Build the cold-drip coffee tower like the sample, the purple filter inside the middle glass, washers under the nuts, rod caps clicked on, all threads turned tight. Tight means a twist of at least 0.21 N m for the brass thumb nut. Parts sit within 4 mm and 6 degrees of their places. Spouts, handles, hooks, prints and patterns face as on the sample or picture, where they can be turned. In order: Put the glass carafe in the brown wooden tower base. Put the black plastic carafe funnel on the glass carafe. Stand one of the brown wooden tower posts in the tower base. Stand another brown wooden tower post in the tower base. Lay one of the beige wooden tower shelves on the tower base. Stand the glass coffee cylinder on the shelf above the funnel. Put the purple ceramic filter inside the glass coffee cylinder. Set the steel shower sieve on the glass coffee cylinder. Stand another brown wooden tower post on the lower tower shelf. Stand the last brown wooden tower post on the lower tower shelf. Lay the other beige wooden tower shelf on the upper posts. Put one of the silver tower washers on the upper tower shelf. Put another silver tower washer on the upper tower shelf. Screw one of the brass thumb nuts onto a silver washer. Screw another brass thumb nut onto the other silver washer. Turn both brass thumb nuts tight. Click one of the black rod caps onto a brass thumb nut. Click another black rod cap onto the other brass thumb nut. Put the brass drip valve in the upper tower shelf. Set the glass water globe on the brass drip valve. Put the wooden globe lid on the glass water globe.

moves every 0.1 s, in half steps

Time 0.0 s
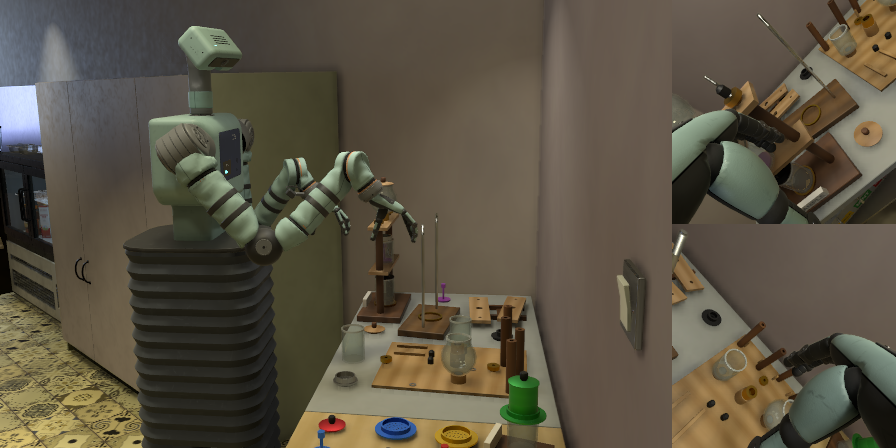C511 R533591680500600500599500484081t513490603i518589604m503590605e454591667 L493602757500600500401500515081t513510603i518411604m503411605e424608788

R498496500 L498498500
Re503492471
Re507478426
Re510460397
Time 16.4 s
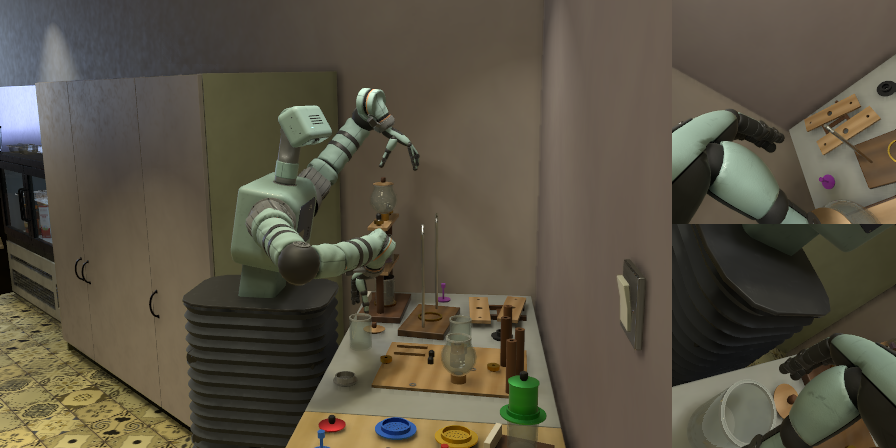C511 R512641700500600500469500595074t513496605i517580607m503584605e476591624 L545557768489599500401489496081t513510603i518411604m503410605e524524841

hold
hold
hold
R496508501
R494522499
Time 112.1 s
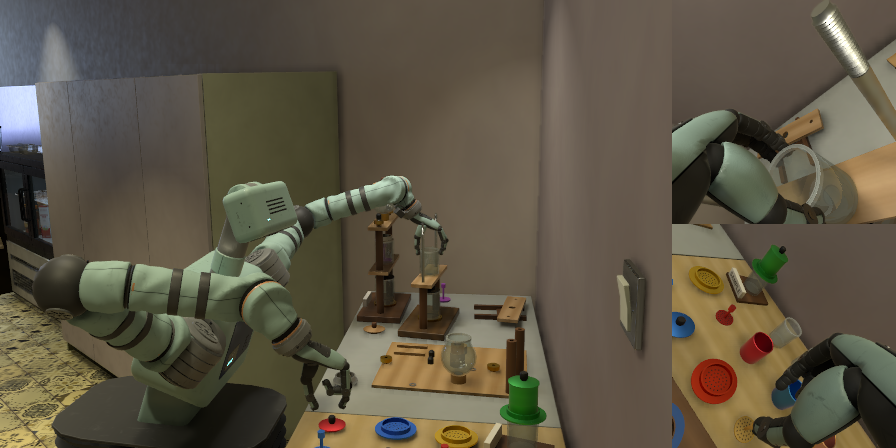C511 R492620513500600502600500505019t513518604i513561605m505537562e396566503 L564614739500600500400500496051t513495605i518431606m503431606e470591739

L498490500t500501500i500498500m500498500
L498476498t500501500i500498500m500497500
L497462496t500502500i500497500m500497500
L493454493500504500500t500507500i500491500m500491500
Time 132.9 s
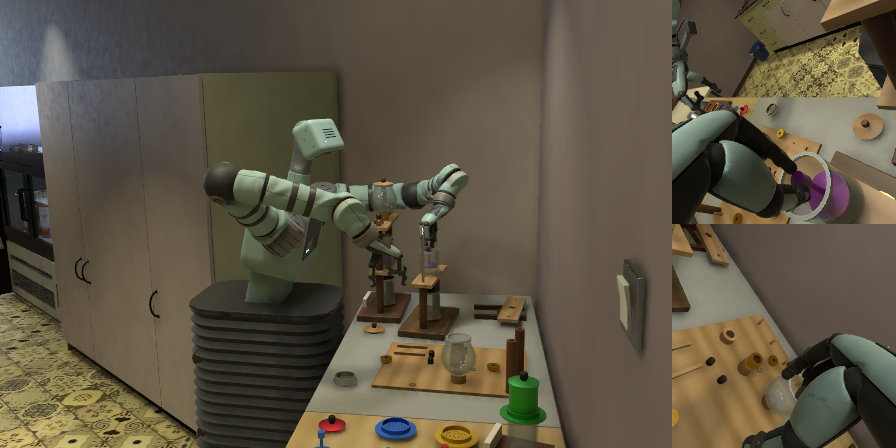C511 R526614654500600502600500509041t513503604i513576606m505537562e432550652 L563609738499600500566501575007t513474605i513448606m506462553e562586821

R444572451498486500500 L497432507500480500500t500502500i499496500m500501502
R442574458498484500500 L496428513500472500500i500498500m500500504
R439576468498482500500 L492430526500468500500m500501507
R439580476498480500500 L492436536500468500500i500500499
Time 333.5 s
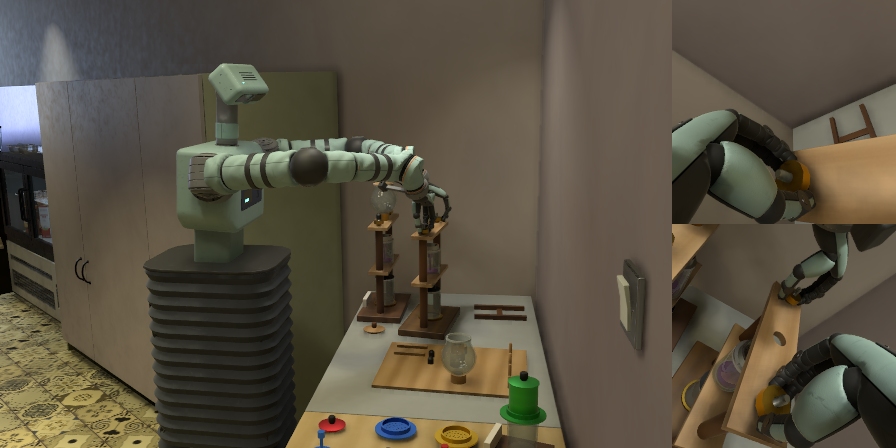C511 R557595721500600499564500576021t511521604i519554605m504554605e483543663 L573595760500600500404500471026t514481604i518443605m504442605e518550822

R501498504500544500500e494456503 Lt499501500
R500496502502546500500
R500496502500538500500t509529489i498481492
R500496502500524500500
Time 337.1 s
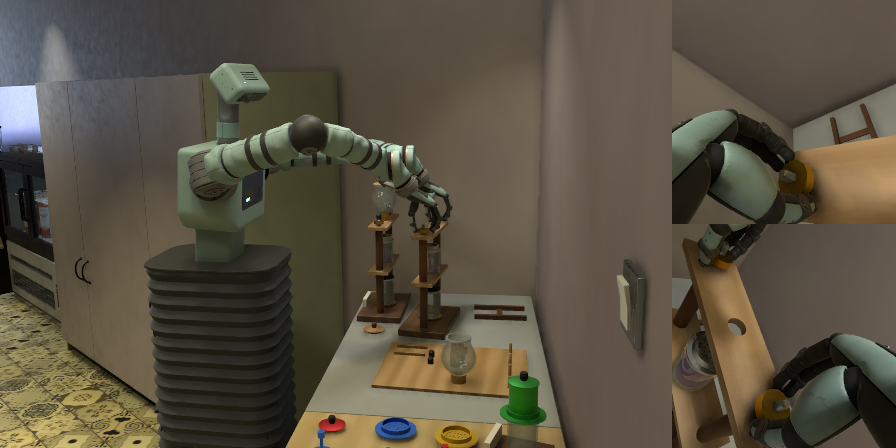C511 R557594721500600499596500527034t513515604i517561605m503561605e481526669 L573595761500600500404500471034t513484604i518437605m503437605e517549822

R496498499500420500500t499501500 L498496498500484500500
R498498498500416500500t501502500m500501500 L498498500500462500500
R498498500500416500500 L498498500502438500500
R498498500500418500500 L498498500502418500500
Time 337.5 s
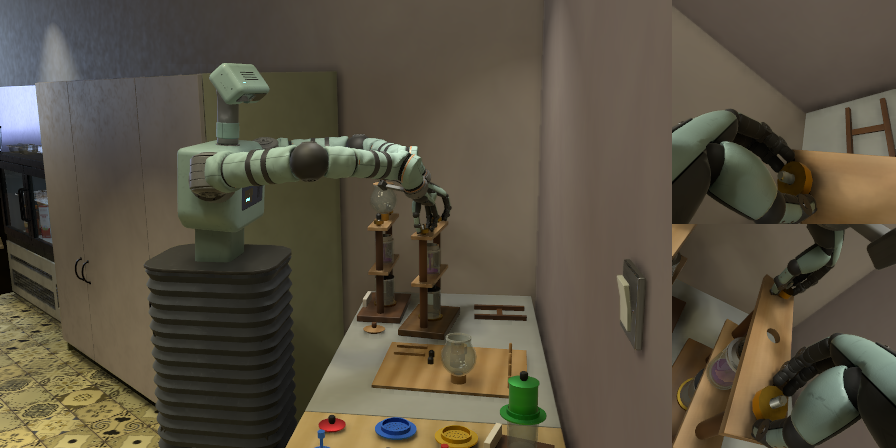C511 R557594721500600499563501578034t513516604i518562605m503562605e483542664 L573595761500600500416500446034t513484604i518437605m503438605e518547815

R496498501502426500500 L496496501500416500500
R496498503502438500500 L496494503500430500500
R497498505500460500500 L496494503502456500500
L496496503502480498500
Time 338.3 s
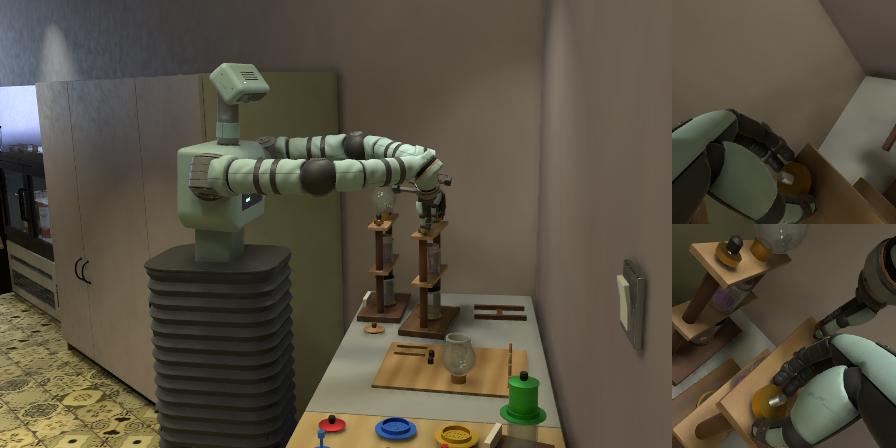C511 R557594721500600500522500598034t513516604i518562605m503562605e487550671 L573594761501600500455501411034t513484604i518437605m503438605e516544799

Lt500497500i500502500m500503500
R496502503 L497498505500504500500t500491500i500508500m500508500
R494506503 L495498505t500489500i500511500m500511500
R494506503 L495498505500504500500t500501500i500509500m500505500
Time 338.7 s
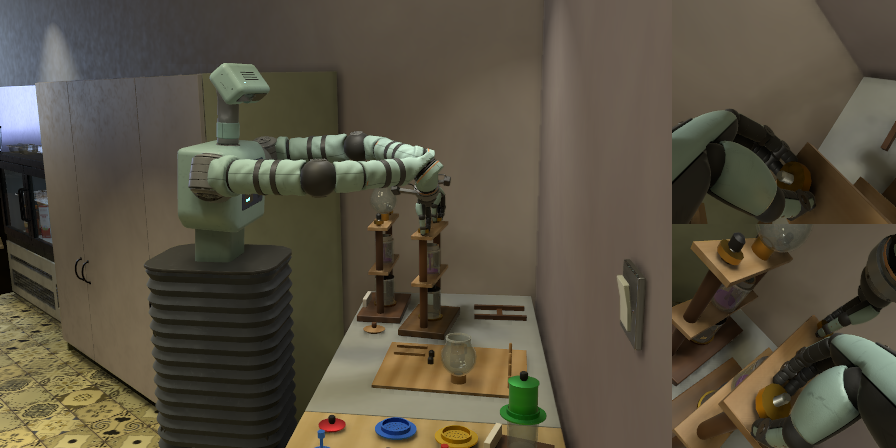C511 R557595721500600500522500598034t513516604i518562605m503562605e487551671 L572594761501600500453501412023t513481605i518444605m503445606e516544800

R496506501 L495498505500506500500t500498499i500499500m501500500
R498508502 L497498505498508500500t500486496i499505498m501502498
L498498502500512500500t501474492i499511496m501506497
R498508500 L498498502500526500500t502469489i499517494m500509497
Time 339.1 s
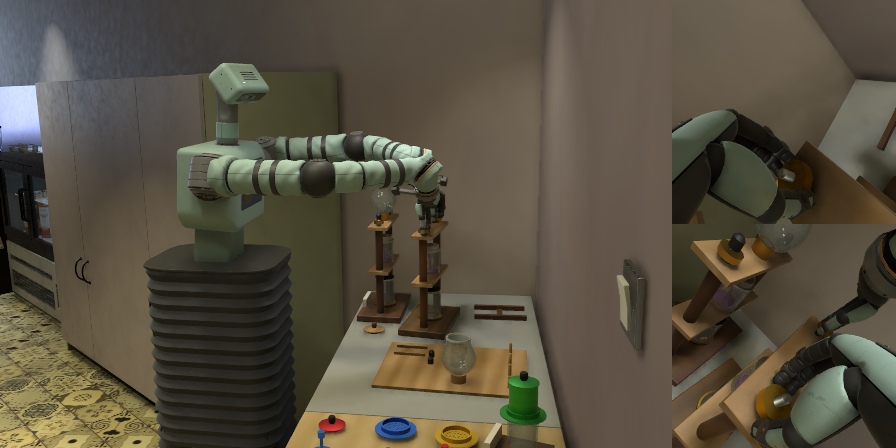C511 R557595721500600500522500598034t513516604i518562605m503562605e487551671 L572595761500600500445501416021t514479604i517444605m504446604e516545802

Rt500501501 L499498504500540500500t502471489
Rt500501500 L501496504500548500500
Rt500506500i500496500m500498500 L501496504500548500500t500472489
Rt501511498i500493499m500496499 L501496504500530500500
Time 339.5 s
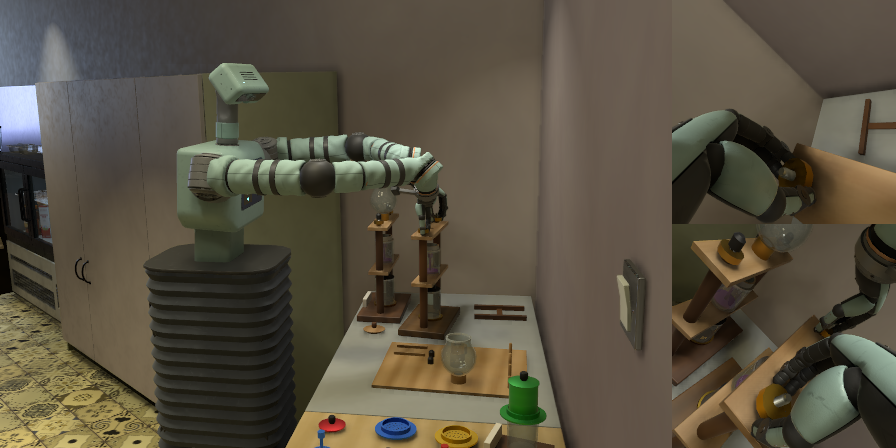C511 R557595721500600500522500598033t513516604i518562605m503561605e487551671 L572595761500600500421501438020t516479604i517444605m503448605e517546812

Rt501510498 L501498504500512500500
Rt500508499
Rt500505500i500499500m500499501
R499508504t500499500i500502500m500502501 L501496504498506500500t498472489i500518493
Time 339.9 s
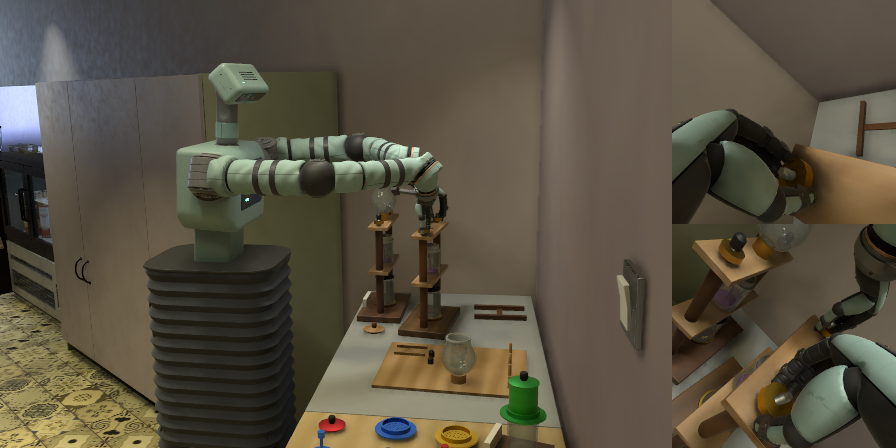C511 R557596721500600500522500598027t513519604i518558605m503559605e487551671 L572595761500600500420501441020t516479604i517444605m503448605e518547813

Ri500502501 L500498502498526500500
L500498502500544500500
L500496502500546500500
L500496502500536500500
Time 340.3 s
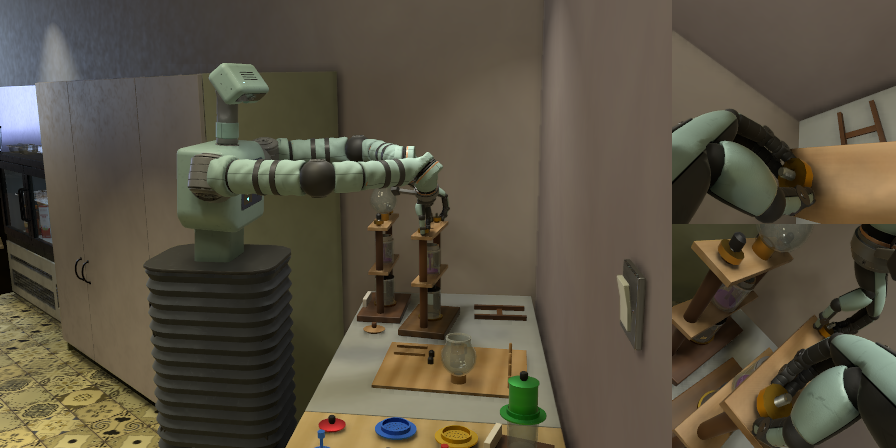C511 R557596721500600500522500598029t513517604i518557605m503560605e487551671 L572595761500600500406500466020t515478604i518444605m503448605e518549820

L500496502500520500500t498473490
hold
hold
Lt497472490
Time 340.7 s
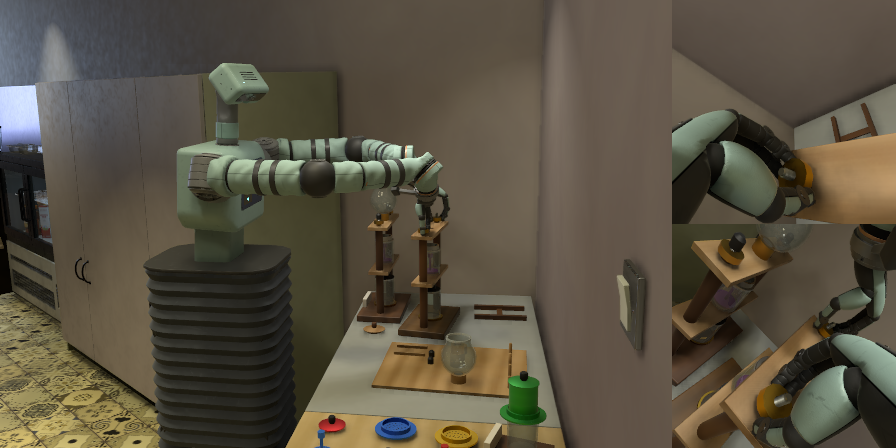C511 R557596721500600500522500598029t513517604i518557605m503560605e487551671 L572595761500600500404500471020t515479605i518444605m503448605e517549822

hold
hold
hold
L500498502500524500500
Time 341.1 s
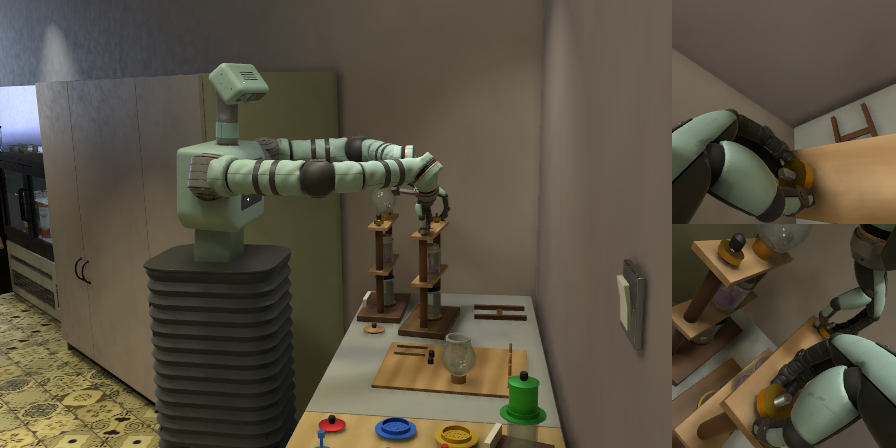C511 R557596721500600500522500598029t513517604i518557605m503560605e487551671 L572595761500600501404500473020t514479605i518444605m503447605e517549822

L500498500498552500500
L500498500498574500500
L500498500498588500500
L500496500500582500500
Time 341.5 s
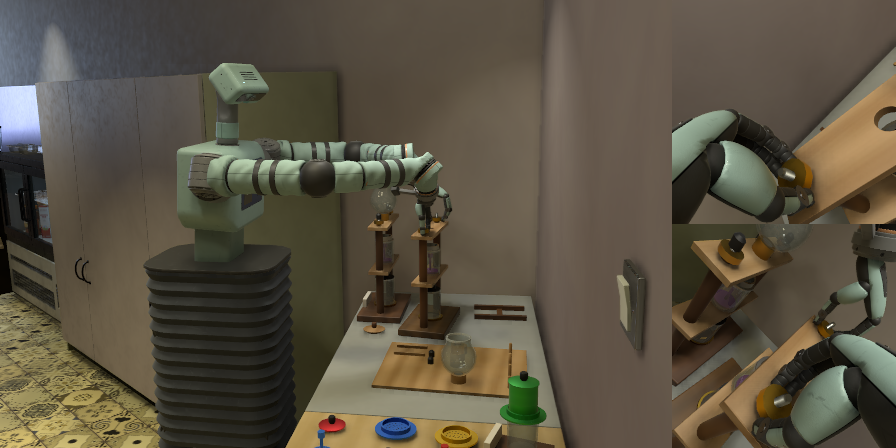C511 R557596721500600500522500598029t513517604i518556605m503560605e487551671 L572595761500600500404500528020t514479605i517444605m503447605e516554832

L500496500500564498500t497473489
L500496500498538498500
hold
hold
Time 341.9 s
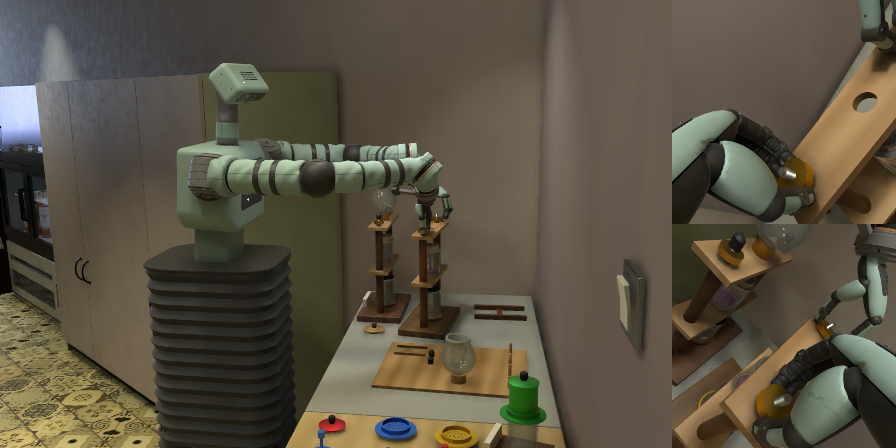C511 R557596721500600500522500598029t513517604i518556605m503560605e487551671 L573595761501600500413501549020t515478605i517444605m503448605e515557837

hold
L500496498500524500500t494473489
L500496498500546500500
L498496498500544500500
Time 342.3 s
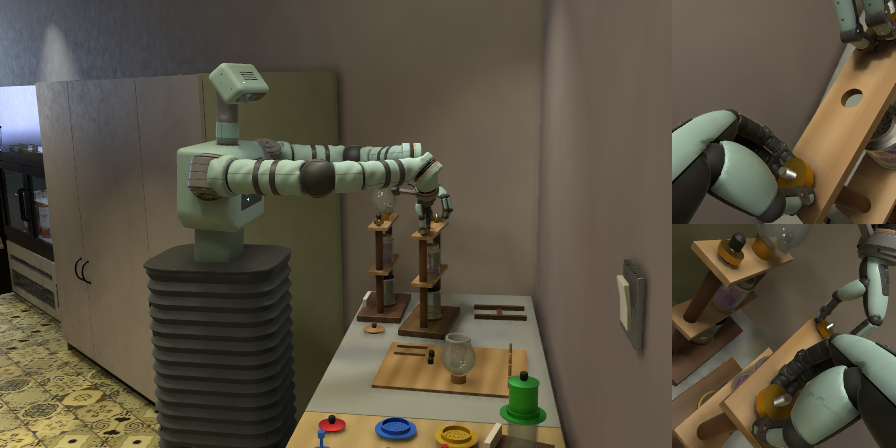C511 R557596721500600500522500598029t513517604i518556605m503560605e487551671 L573595761500600500424500565021t516479605i517443605m503448605e514558837

L497496496500532500500
L497496496500518500500
hold
hold
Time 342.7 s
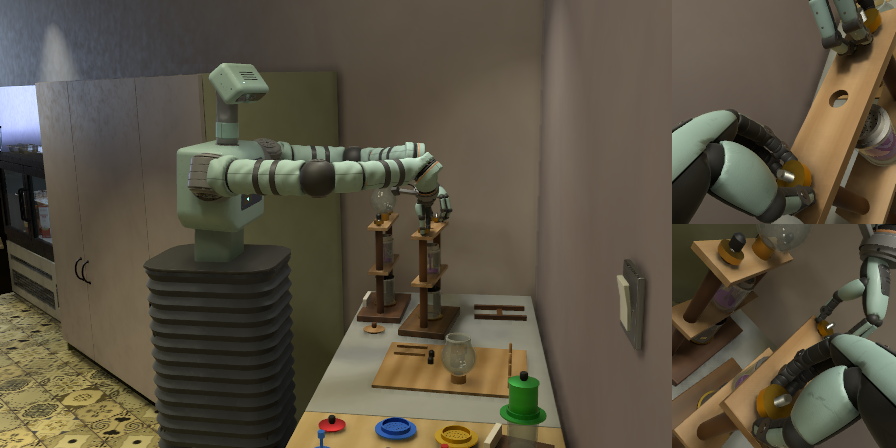C511 R557596721500600500522500598029t513517604i518556605m503560605e487551671 L572595760500600500432500573020t515479605i518445605m502447605e514559837

R498508498 L500496500500482500500t496480493i500512496m501507497
R497508496t500500501i500505501m500501501 L500496500500462500500t497493498i500504499m501502499
R497504496t500498501i500507501m500503501 L500496500500464500500t501500500i500499500m500499500
R498498498t500497500i500507500m500504500 L498494500500476500500t501501500i499498500
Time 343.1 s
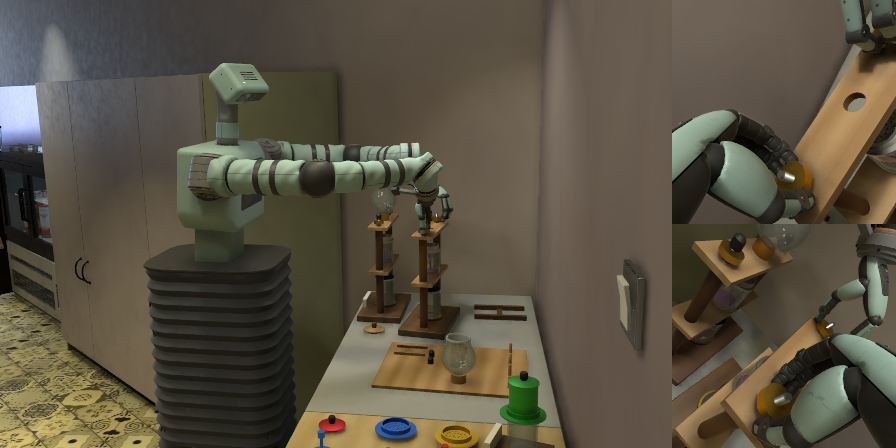C511 R557595721500600500522500598030t513517604i518559605m503561605e487551671 L572595760500600500419500558023t514480605i518444605m503445605e515557837

R498494500t500496500i500507500 L498494500500488500500t502501500i499498500m499499500
R498488500i500505500m500503500 L498494500t501501500i500498500m500498500
R496480501i500502500 L496488501t500504499i500495500m500493499
R494474501 L494482501500500500500t499506500i500493501m501491500
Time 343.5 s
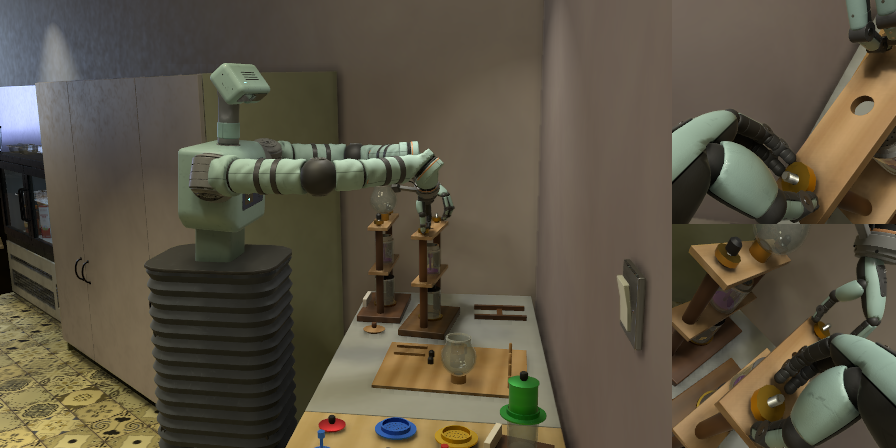C511 R557593721500600500522500598039t513514604i518565605m503565605e487550671 L572593760500600500416500553031t515484604i518440605m502440605e515556837

R494472499i500499500 L496474501t498504500
R496474499 L498472500
R498482500 L498482498t498500500
Lt499499500
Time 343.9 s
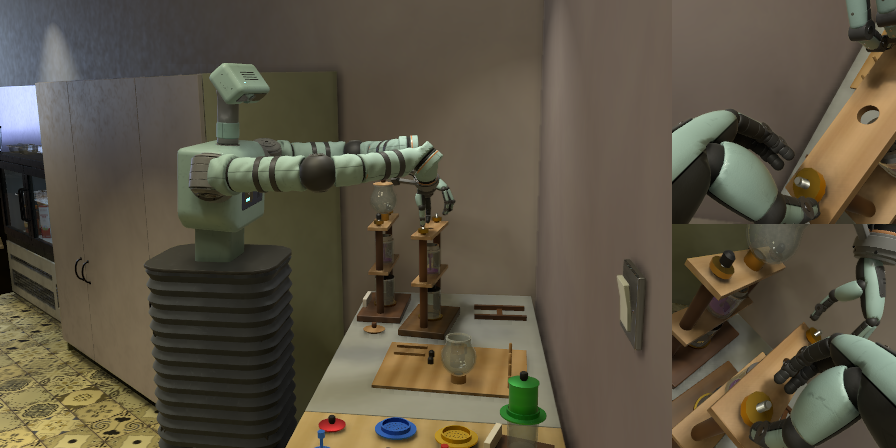C511 R557589721500600500522500598039t513514604i518565605m503565605e487548671 L572589760500600500415500553039t513487605i518435606m503435605e515554837

L498496500
hold
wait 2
R494498499
R493498497 L496496499
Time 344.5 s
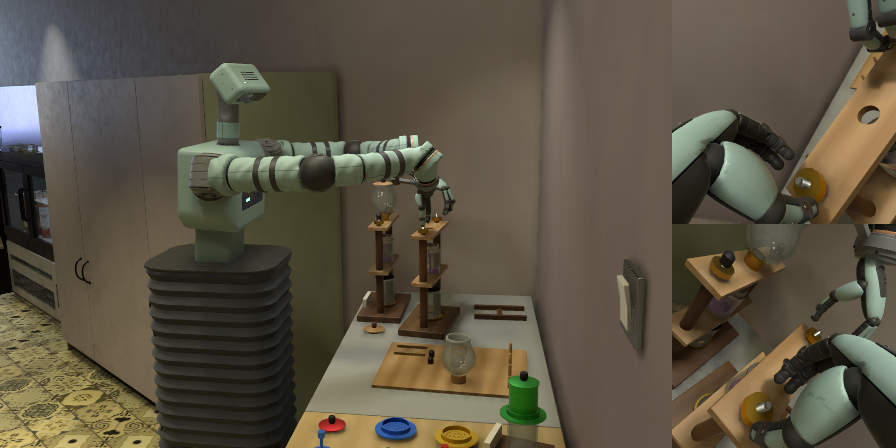C511 R557589721500600500522500598039t513514604i518564605m503565605e487548671 L572589760500600500415500553038t513486605i518435606m503435605e515554837

hold
hold
hold
R496508503t500501500 L498508500t500498500i500503500m500501500
R496518503t500508499i500495499m500497499 L498520500t500490499i500508499m500504499
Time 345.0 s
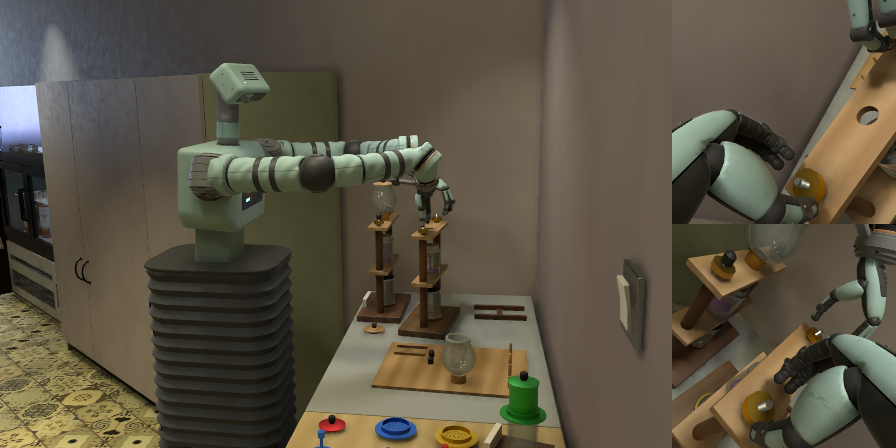C511 R557590721500600500522500598039t513514604i518564605m503565605e487548670 L572590760500600500415500553038t513486605i518436606m503435605e515554837

R496522503t500502500i500498500m500498500 L498522500t500496499i500503499m500502499
R496520501t500508499i500495500m500497500 L498520498t499500500i500499500m500501500
R498512500t501516496i500490498m500494499 L498512498t500503500
Rt500499500i500501500m500499500 L498502500t500502500
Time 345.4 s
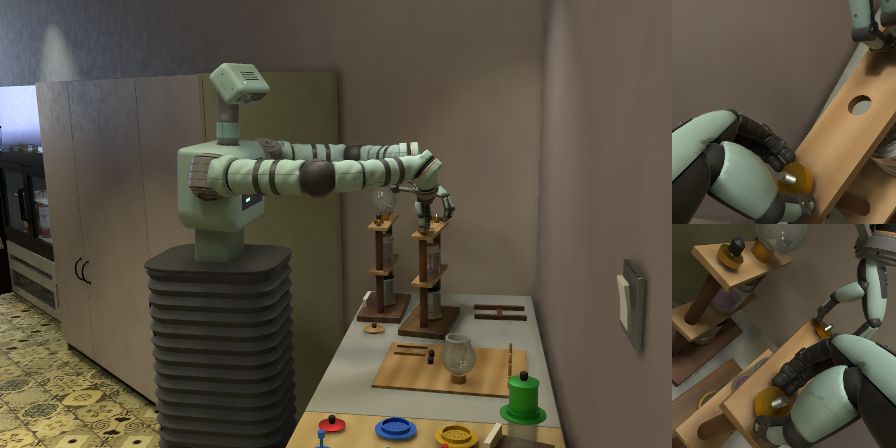C511 R557594721500600500522500598027t513520604i518558605m503561605e487551670 L572594760500600500415500553032t513483604i518438605m503437605e515557836

Rt499496501 Lt500501500
Rt499495501i500505501
hold
R496496501t500499500
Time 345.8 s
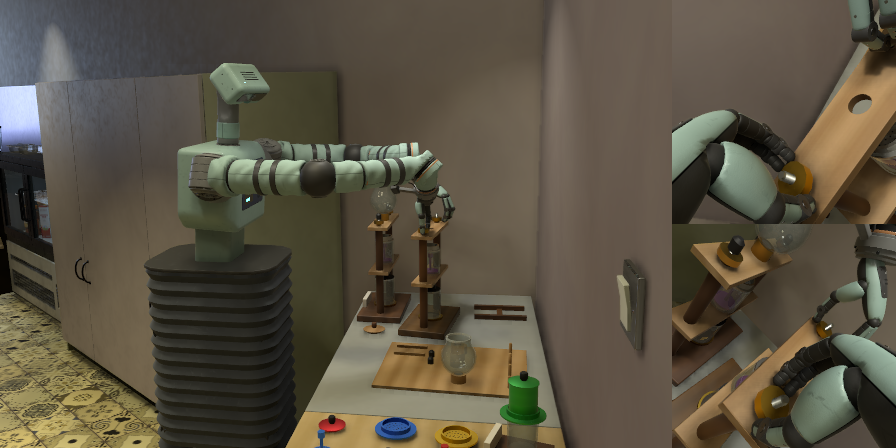C511 R557595721500600500522500598034t513516605i518562605m503561605e487551671 L573594760500600500415500553034t513484604i518438606m503437605e515557837

Rt500507500i500495500m500495500 L496498499
R496498499500502498500t500512500i500489500m500489500 L496502499
R498498500500504498500t500505499i500498499m501500500 L498506498
R498498502500504500500t501512497i500496498m500501499 L498506500
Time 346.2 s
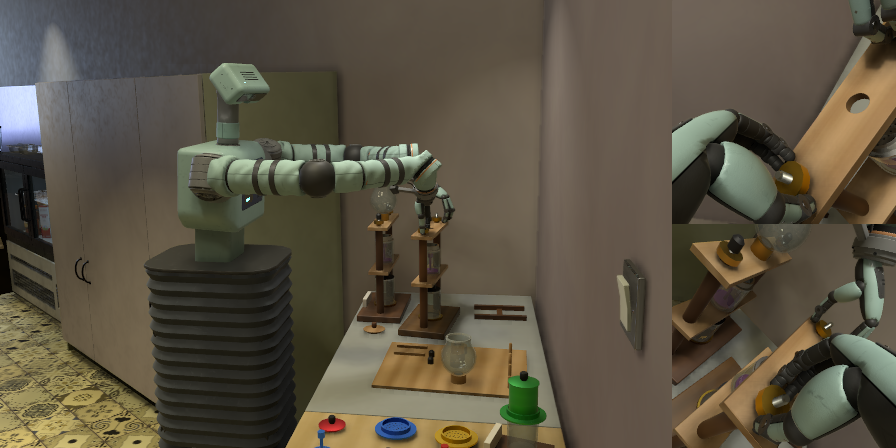C511 R557594721500600500523500597025t513519605i518557606m503556605e486551670 L572595760500600500415500553033t513484604i518438605m503437605e515557837

R498498502500506500500t502523492i499489496m500498498 L498508502
R498498502500508500500t503529489i499485495m500493497 L498510502
R499496504500516500500 Lm500501500
R501496504500532500500t503529489i499482494m501491498
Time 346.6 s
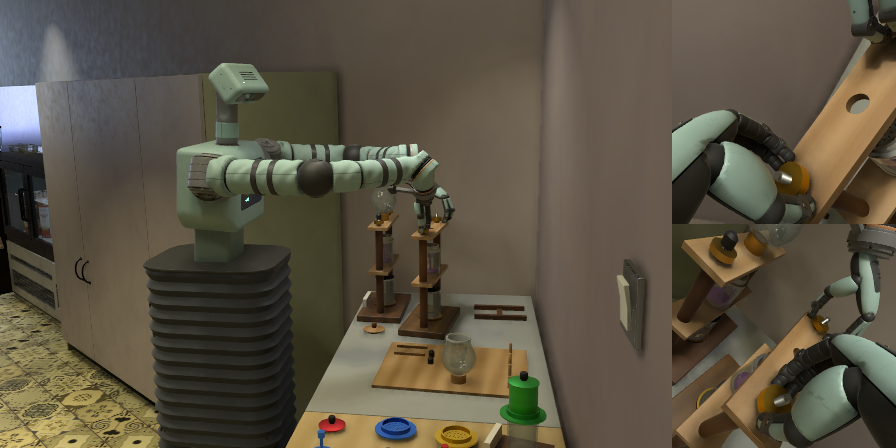C511 R556595721500600499530501595022t512522604i518556604m503556604e486550668 L572595760501600500415501553033t512484604i517438605m503437605e515557837

R501496504500548500500
R501496504500558500500t506529488m500491497
R502496502502548500500i499484494 Lt500500501
R504496499502524500500
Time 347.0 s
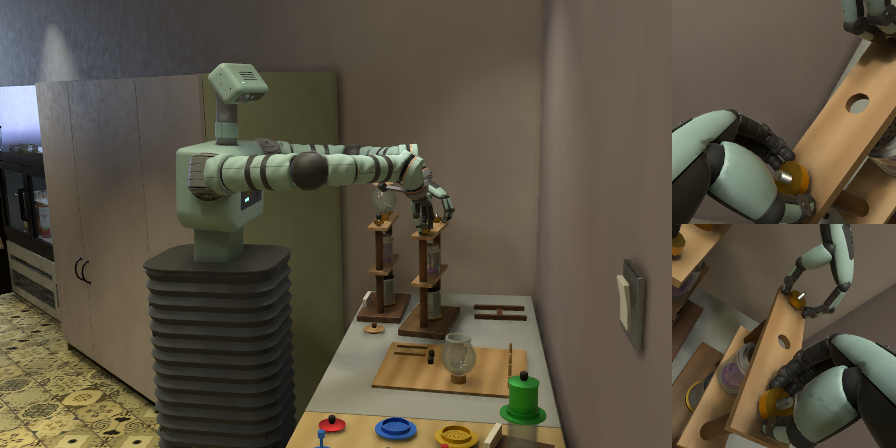C511 R556595721500600500562500579021t507522604i519553604m503557605e482545663 L572595760501600499415501553033t513483604i518438605m503438605e515557836

Rt512530488i498486495m500490496
hold
hold
R504496499500526500500
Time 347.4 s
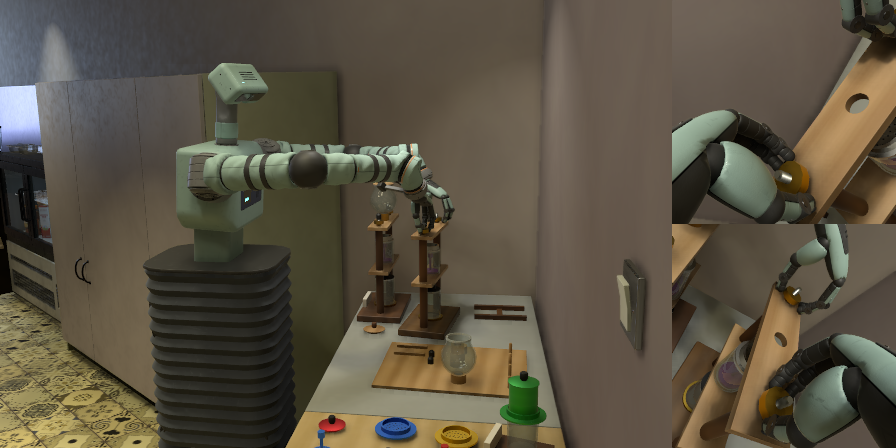C511 R556595721500600500564500577020t507522604i519554604m503556605e482545663 L572595760500600500415500553032t513483605i518438605m503438605e515557836

R504496499500548500500t513530488i498485494 Lt501501500
R500496500500542498500 Li501500500
R498496502500530498500
R498496502500516500500t515529488i498483493m501493497 Lm500499500
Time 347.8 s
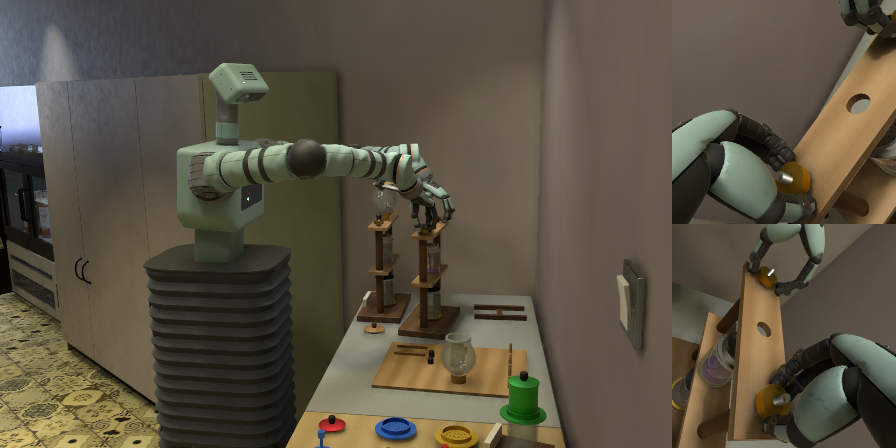C511 R557595721501600500583500556019t506523604i519555605m503555604e481538662 L572595760500600500415500553033t513484605i518438605m503438605e515557836

hold
hold
Rt517529487m500492497 L498498500i500499500
hold
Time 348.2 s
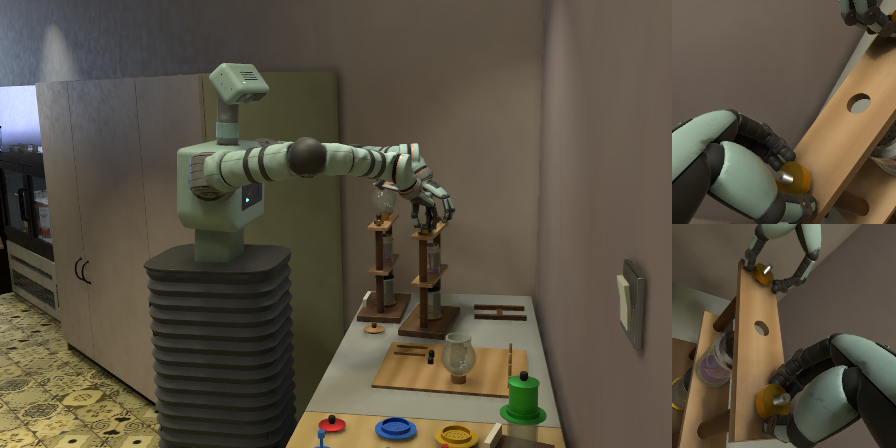C511 R557595720500600500584500555019t507523604i519555605m503555604e481538662 L573595760500600500415500553033t513484605i518438605m503438605e515557836

hold
Rt517529487i497482493 Lt500499500
hold
L496496503t500499500
hold
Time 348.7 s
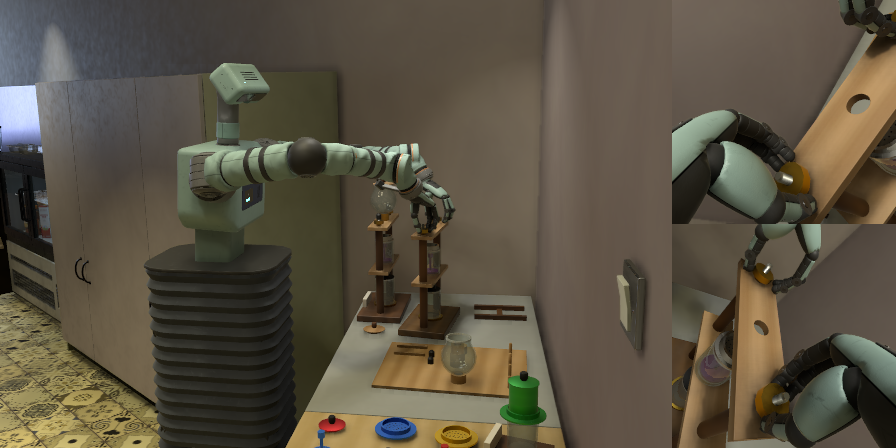C511 R557595720500600500584500555020t509523604i518556605m503554604e481537662 L572595760500600500416500553033t513484605i518438605m503438605e515557836

hold
hold
R497496505500482500500t512523491i499486495m500495498 Lt500503500i500498500m500498500
R497496505500464500500t505508499i500495499m500498500 L498498502
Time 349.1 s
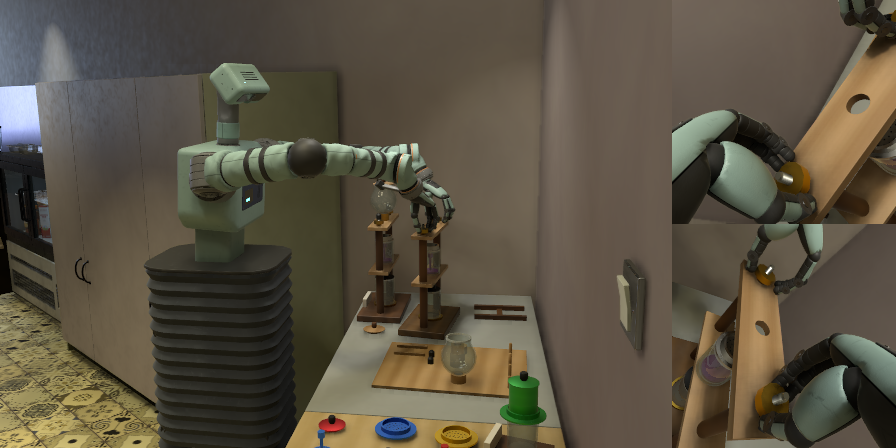C511 R557595720500600500583500556020t510523604i517556605m503554604e481539662 L572595760500600500416500553033t513483605i518437605m503438605e515557837

R497494505500466500500t499500500i500501500m500501500 L498500502
R497494505500476500500t498499500i500501500m500502500 L496500503
R497494505500486500500t499499500i500501500m500502500 L494496503
R496492503t499499499i500502500m500503500 L496490503
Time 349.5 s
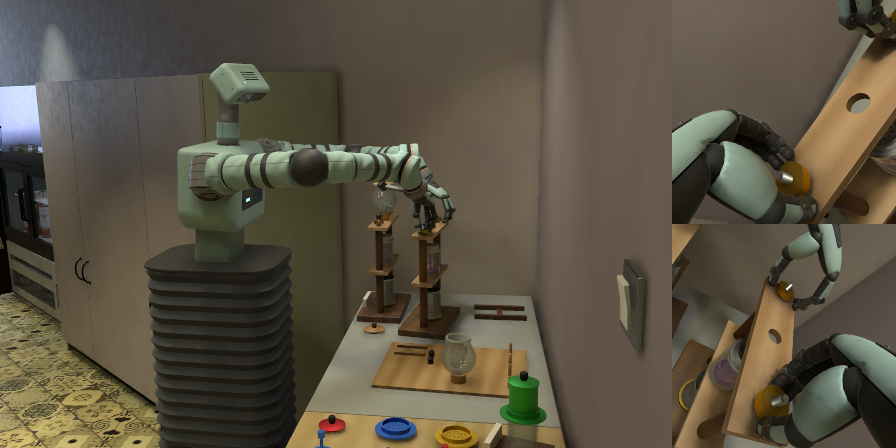C511 R557594721500600500567500574025t510519605i517558605m503556604e482543662 L572595760500600500415500553037t513486605i518436605m503436605e515557837

R498488500t500495499i500506500m500506500 L498482500
R498484500t502493499i500507500m500508500 L498476500
R498476500t503494500i500504500m501506501 L498472500
R496472501t502498501 L498472500
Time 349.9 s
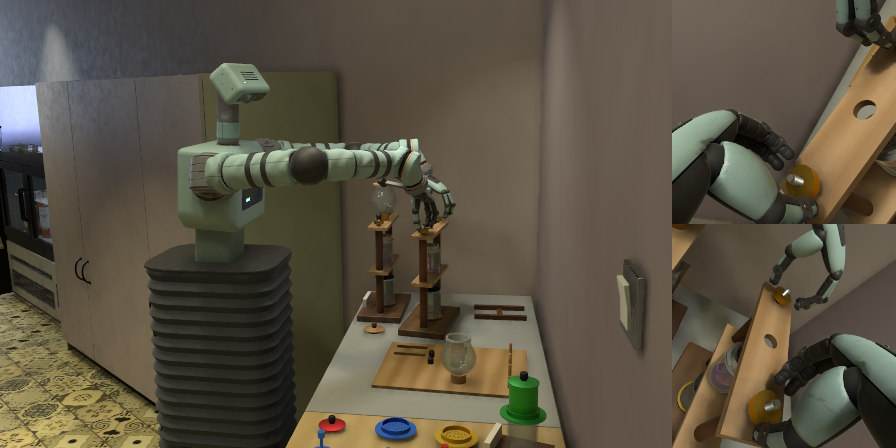C511 R557591721500600500567500574038t511513604i517564605m503563604e482542662 L572591760500600500415500553038t513486605i518436605m503436605e515555837

R496482501 L496480501
R498492500
Rt501501500
hold
L498498498
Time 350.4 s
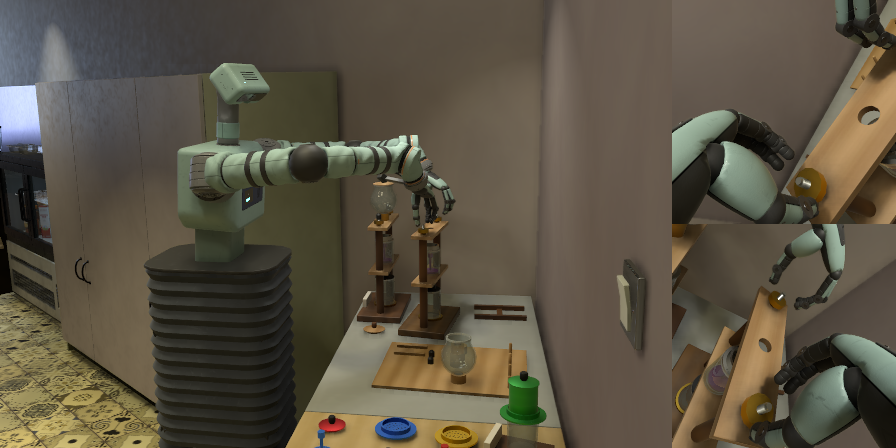C511 R557589721500600500567500574038t513514605i517564605m504564605e482541662 L572589760500600500415500553038t513486605i518436605m503436605e515554837

hold
R496488499 L496488501
R496474499 L496474503
R496466489 L495462507
